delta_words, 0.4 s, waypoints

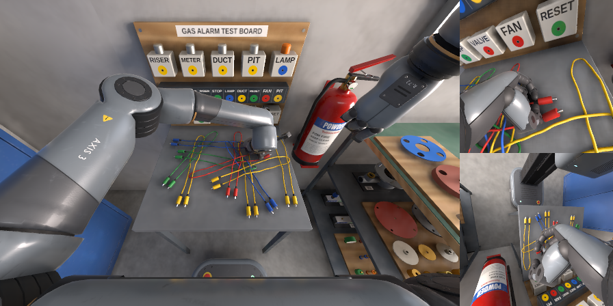R 298 214 281, 29 72 63, -63 64 -44, 6, tips 17 30 108, 25 62 109, 6 44 75, -13 40 67. L 124 526 439, 25 97 2, 44 -10 -89, 0, tips 17 -34 105, 25 -57 105, 6 -44 73, -13 -41 65. Base. Head 0 50. Camera 1281, 0 76 65, 100 0 0

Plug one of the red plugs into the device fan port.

R right 1 down 2 away 4 tipaway 0 open 1t500500500i500500500m500500500r500500500 L right 3 down 12 near 1 tipnear 1 open 1t502486495i499509497m500500495r500500495 B500500500
